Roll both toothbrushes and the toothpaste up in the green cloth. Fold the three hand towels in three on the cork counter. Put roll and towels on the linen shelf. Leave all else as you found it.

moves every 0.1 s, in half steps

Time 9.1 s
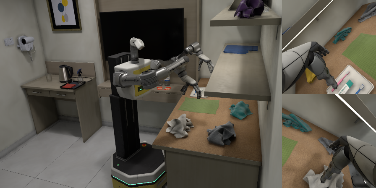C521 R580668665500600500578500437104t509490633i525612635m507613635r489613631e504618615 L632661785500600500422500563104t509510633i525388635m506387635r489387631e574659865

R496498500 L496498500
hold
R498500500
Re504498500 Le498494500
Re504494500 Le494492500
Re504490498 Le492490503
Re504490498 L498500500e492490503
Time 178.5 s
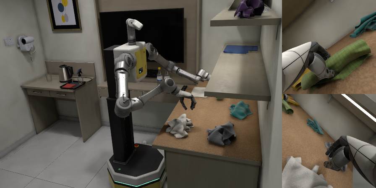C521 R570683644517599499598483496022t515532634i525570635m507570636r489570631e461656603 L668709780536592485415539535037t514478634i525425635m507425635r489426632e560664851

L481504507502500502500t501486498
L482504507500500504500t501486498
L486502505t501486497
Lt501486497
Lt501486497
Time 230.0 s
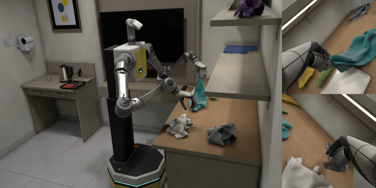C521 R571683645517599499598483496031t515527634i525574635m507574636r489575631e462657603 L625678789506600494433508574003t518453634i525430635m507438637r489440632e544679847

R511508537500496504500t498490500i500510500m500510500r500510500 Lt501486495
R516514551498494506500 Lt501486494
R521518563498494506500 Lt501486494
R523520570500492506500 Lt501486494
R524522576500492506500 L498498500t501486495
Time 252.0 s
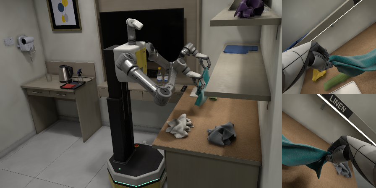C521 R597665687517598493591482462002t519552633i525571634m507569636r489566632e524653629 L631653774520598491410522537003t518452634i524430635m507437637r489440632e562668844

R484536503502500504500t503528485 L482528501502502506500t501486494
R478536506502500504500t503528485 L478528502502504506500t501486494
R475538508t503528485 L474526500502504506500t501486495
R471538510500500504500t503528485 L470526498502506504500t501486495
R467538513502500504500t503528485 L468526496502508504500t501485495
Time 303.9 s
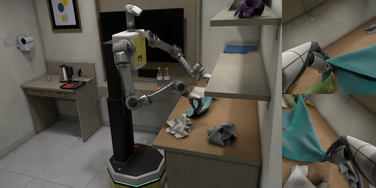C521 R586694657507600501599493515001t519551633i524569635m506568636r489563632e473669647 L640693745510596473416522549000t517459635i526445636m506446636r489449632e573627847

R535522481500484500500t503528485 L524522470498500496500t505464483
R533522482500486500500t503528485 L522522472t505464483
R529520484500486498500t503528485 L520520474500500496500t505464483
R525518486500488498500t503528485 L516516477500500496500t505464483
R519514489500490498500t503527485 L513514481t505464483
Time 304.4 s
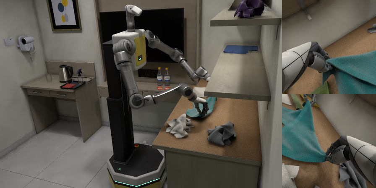C521 R595700653507600502596493527001t519551633i525569635m506567636r489563632e481665641 L646699739512595473416525549000t517459635i526445636m506446636r489449632e575633839

R512508493500494500500t503527485 L507508487498498498500t505464483
R506504496500496500500t503527485 L503504492t505464483
Rt503527485 Lt505464483
Rt503527485 Lt505464483
R498498500t503528486 Lt505464483
Rt503528486 Lt505464483
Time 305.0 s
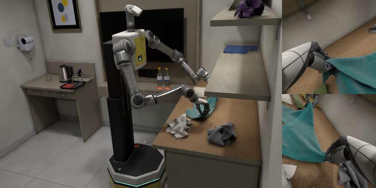C521 R596701652507600502595493530001t519551633i525569635m506567636r489563632e483664640 L647700737513595472416526548000t517459635i526445636m506446636r489449632e574636836

Rt503528486 Lt505464483
Rt503527485 Lt505464483
R500498498t503527485 L500498498t505464483
R504498496t503527485 L504498496t505464483
R510500493500500498500t503527485 L509498491500500498500t505464483
R515502489500498498500t503527485 L515500487t505464483
R523504484502498498500t503527485 L523502482t505464483e516500471
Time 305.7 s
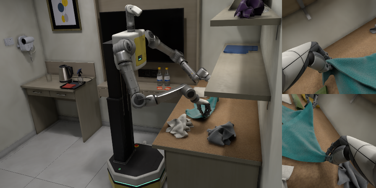C521 R598702651507600502595493530001t519551633i525569635m506567636r489563632e484663640 L649700736513595472416526548000t517459635i526445636m506446636r489449632e575636834

R529502480502498498500t503527485 L529504482500500498500t505464483e519500464
R533502480500498498500t503527485 L530504478t505464483e517502461
R533502480500498496500t503527486 L530504476498500498500t505464483e515506459
R533502480t503527486 L530500478498498496500t505464483e513506459
R529504480500498498500t503527486 L527502480t505464483e511506461
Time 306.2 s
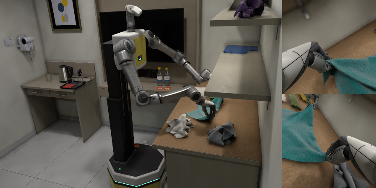C521 R607703646509600503594491532001t519551633i525569635m506567635r489563632e492660638 L658702730515594471416528547000t517459635i526445636m506446636r489449632e579637825

R523502484500498498500t503527486 L523500484t505464483
R515502489500498498500t503527486 L515500487t505464483
R508498493t503527486 L510498493500500498500t505464483
R502498498t503527486 Lt505464483
Rt503527486 Lt505464483
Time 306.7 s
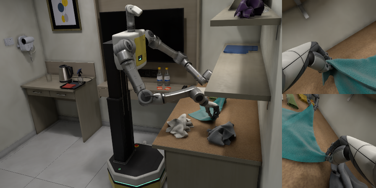C521 R611704643510599503594490533001t519551633i525569635m506567635r489563632e496657637 L662703727516594470416529547000t517459635i526445636m506446636r489449632e580637820

Rt503527486 Lt505464483
Rt503527486 Lt505464483
R498498500t503527486 Lt505464483
Rt503527486 Lt505464483
Rt503527486 Lt504466484i494519491m500509495r500498500
Rt503527486 L498498500t501483492i498503498m500497498r500489501
Rt503527486 L498500500t498508499i501485500m500481501r500477501
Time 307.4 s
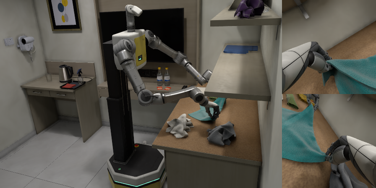C521 R611704643510599503594490533001t519551633i525569635m506567635r489563632e496657637 L662703727516594470417529547000t517458634i526443636m507443635r489441632e580638820

Rt503527486 Lt497521500i500479500m499477501r500475500
Rt503527486 Lt496524500i499480499m500482500r500484499
Rt503527486 Lt498514499i498487499m500491499r500492499
Rt503527486 Lt499504500
Rt503527486 Li500498500
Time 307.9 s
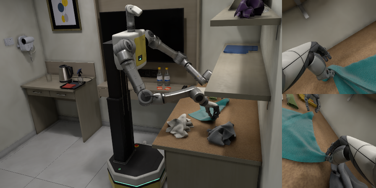C521 R611704643510599503594490533001t519551633i525569635m506567635r489563632e496657637 L662703727516594470417529547044t514480634i524420635m507420635r489420631e580638820

Rt503527486 Lt500499500
Rt503527486 L498500502
Rt503527486
Rt503527486 L498502502
Rt503527486 L498502504
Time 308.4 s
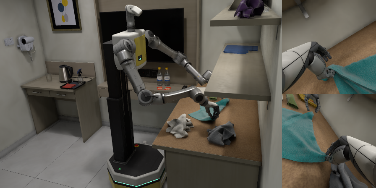C521 R611704643510599503594490533001t519551633i525569635m506567635r489563632e496657637 L662704728516594471416529547043t514479634i525419635m507420635r489419631e580638820

Rt503527486
Rt503527486 L501498508
Rt503527486 L503496514
Rt503527486 L508494523
Rt503527486 L511492533500500502500
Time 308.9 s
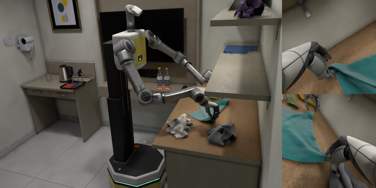C521 R611704643510599503594490533001t519551633i525569635m506567635r489563632e496657637 L663704730516594470417529547043t514479634i525419635m507420635r489419631e580637822

Rt503527486 L515488539
Rt503527486 L515486541502502504500
Rt503527486 L511484533
Rt503527486 L508480523502500502500
Rt503527486 L497476510504498502500
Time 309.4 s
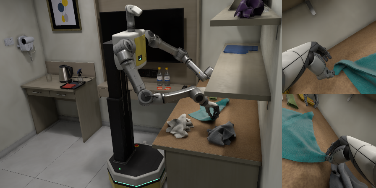C521 R611704643510599503594490533001t519551633i525569635m506567635r489563632e496657637 L667700740514595472416526548043t514479634i525420635m507420635r489419631e583630827

Rt503527486 L482462501506494502500
Rt503527486 L470452496506492502500
Rt503527486 L457446493508488501500
Rt503527486 L451446492510486499500e507474516
Rt503527486 L447454488510484499500
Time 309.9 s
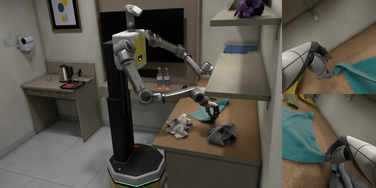C521 R611704643510599503594490533001t519551633i525569635m506567635r489563632e496657637 L659689739515597479412523542043t514479634i525420635m507420635r489419631e584624833

Rt503527486 L447466488508482501500
Rt503527486 L449482486508482503500
Rt503527486 L450494482508482503500
Rt503527486 L450502476506482504500
Rt503527486 L446502472506482504500
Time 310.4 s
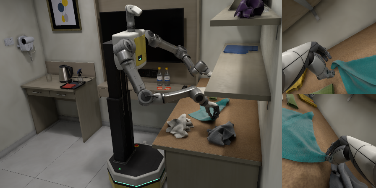C521 R611704643510599503594490533001t519551633i525569635m506567635r489563632e496657637 L646685735516598488406519527043t514479634i525420635m507420635r489419631e583626831

Rt503527486 L444502470506480504500e503524460
Rt503527486 L443502468506478504500e504526452
Rt503527486 L443504464504476504500e502530446
Rt503527486 L441504462504476504500
Rt503527486 L441504460504478504500
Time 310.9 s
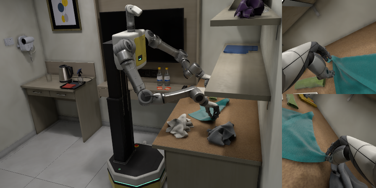C521 R611704643510599503594490533001t519551633i525569635m506567635r489563632e496657637 L631686727515599495401515508043t514479634i525420635m507420635r489419631e583633821

Rt503527486 L441506458504478504500
Rt503527486 L441506458504476504500
Rt503527486 L443506458504478506500e492530426
Rt503527486 L445508458504478506500e491526428
Rt503527486 L447508460502480504500e487526431
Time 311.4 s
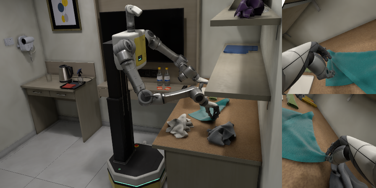C521 R611704643510599503594490533001t519551633i525569635m506567635r489563632e496657637 L617689716511599501401511489043t514479634i525420635m507420635r489419631e580642804

Rt503527486 L449508462502482504500
Rt503527486 L451508464500482504500
Rt503527486 L453508463500484504500
Rt503527486 L453512463500486504500
Rt503527486 L455516461498486504500
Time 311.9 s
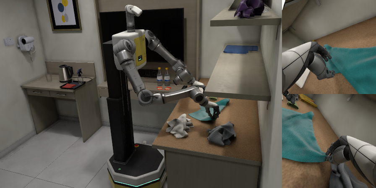C521 R611704643510599503594490533001t519551633i525569635m506567635r489563632e496658637 L605692706508600502404508474043t514479634i525420635m507420635r489419631e574649788

Rt503527486 L453522459498484504500e472516442
Rt503527486 L453526457498484504500e471514440
Rt503527486 L453528457498486504500
Rt503527486 L455530457498486506500
Rt503527486 L457530459498488504500
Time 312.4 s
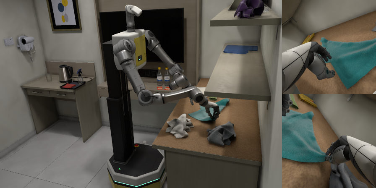C521 R611704643510599503594490533001t519551633i525569635m506567635r489563632e496657637 L593699695503600502408503461043t514479634i525420635m507420635r489419631e566654774

Rt503527486 L459530463498488504500
Rt503527486 L461528467498490502500
Rt503527486 L468524472498492502500
Rt503527486 L476518478498494502500
Rt503527486 L483512485498496502500e491498481
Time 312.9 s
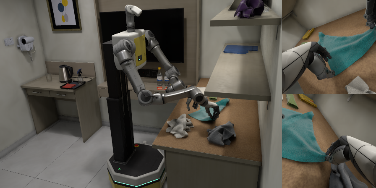C521 R611704643510599503594490533001t519551633i525569635m506567636r489563632e496657637 L585706687501600501411501454043t514479634i525420635m507420635r489419631e557657763

Rt503527486 L489506493498496502500e497496488
Rt503527486
Rt503527486 L498500502
Rt503527486
Rt503527486
Rt503527486
Rt503527486
Rt503527486 L500498504
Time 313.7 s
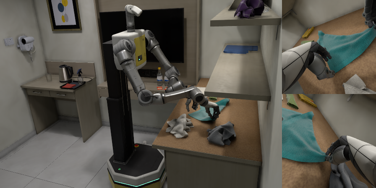C521 R611704643510599503594490533001t519551633i525569635m506567636r489563632e496657637 L584707686500600500412500453043t514479634i525420635m507420635r489419631e557656762

Rt503527486
Rt503527486
Rt503527486
Rt503527486
Rt503527486
Rt503527486 L498500504
Rt503527486 L498502504
Rt503527486 L498508502
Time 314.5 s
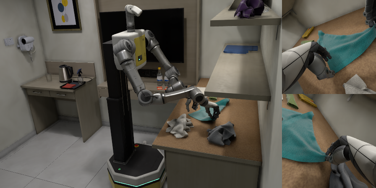C521 R611704643510599503594490533001t519551633i525569635m506567635r489563632e496657637 L584707687500600500412500453043t514479634i525420635m507420635r489419631e557657763

Rt503527486 L500514502
Rt503527486 L500518502
Rt503527486 L500520502
Rt503527486 L498520502
Rt503527486 L498522502500498500500
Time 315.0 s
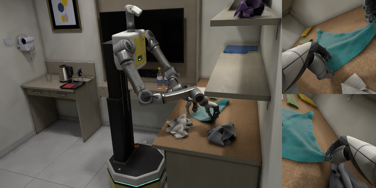C521 R611704643510599503594490533001t519551633i525569635m506567635r489563632e496657637 L585712686500600500412500453043t514479634i525420635m507420635r489419631e555657762

Rt503527486 L498520502
Rt503527486 L498516502
Rt503527486 L498512502
Rt503527486 L498508502
Rt503527486 L498504502498498498500
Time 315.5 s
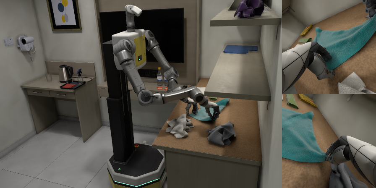C521 R611704643510599503594490533001t519551633i525569635m506567635r489563632e496657637 L584716686500600500412500452043t514479634i525420635m507420635r489419631e554658762

Rt503527486
Rt503527486 L498498502500500500500
Rt503527486
Rt503527486
Rt503527486
Rt503527486 L498500502m500500501
Rt503527486 L498502502
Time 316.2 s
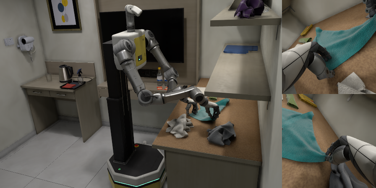C521 R611704643510599503594490533001t519551633i525569635m506567635r489563632e496657637 L584717686500600500412500452043t514479634i525419635m507420635r489419631e553658761

Rt503527486
Rt503527486
Rt503527486 L500502502i500501500
Rt503527486
Rt503527486
Rt503527486 L498502502
Rt503527486
Rt503527486
Rt503527486
Rt503527486
Rt503527486 Lm500501500r500501500
Rt503527486 Lt501496500i500504500m500505500r500505500
Rt503527486 Lr500505500
Rt503527486 Lt501496500i500505500m500505500r500505500
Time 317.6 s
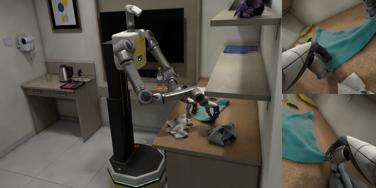C521 R611704643510599503594490533001t519551633i525569635m506567635r489563632e496657637 L585717686501600501412501452037t514475634i525422635m507422636r489424631e553658761

Rt503527486 Lt501497500i500505500m500505500r500505500
Rt503527486 Lt500497500i500505500m500506500r500505500
Rt503527486 Lt500497500i500505500r500505500
Rt503527486 Lt501497501i500506500m500506500r500505500
Rt503527486 Lt501496501i500506500m500506500r500505500
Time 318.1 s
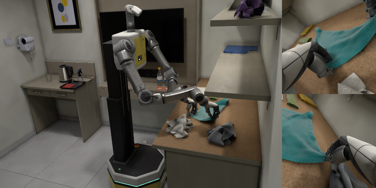C521 R611704643510599503594490533001t519551633i525569635m506567635r489563632e496657637 L585717686501600501412501452027t515471635i525428636m507428636r489432631e553658761

Rt503527486 Lt501496500i500507499m500506499r500505500
Rt503527486 Lt501494499i500507499m500506499r500505500
Rt503527486 Lt501494500i499507500m500506500r500505500
Rt503527486 Lm500505500r500505500
Rt503527486 L496504502t501496500i500507499m500505500r500506500
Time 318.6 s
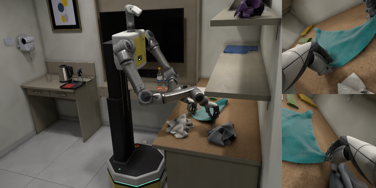C521 R611704643510599503594490533001t519551633i525569635m506567636r489563632e496657637 L585717686501600500412501452013t516464635i525435636m507435636r489440632e553658761

Rt503527486 Lt501494500i500509499m500506500r500506500
Rt503527486 Lt501494500i500506499m500506500r500506500
Rt503527486 L496504500t501494500i499502499m500501499r500506500
Rt503527486 L496504500t501493499
Rt503527486 Lt501492499
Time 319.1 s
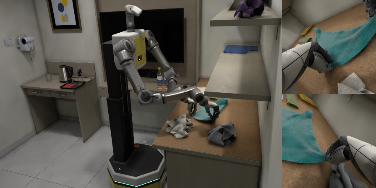C521 R611704643510599503594490533001t519551633i525569635m506567635r489563632e496657637 L585717686501600501412501452006t517459635i525438636m507436636r489448632e553658761

Rt503527486 Lt501492499
Rt503527486 Lt501495498i500504499r500495500
Rt503527486 Lt501491497i499507498m499504499
Rt503527486 Lt501487495i499509497m499506498
Rt503527486 Lt501488496
Rt503527486 Lt501488496
Rt503527486 Lt501488496
Rt503527486 Lt501488496
Rt503527486 L498504504t501488496
Rt503527486 Lt501488496
Rt503527486 Lt501488496
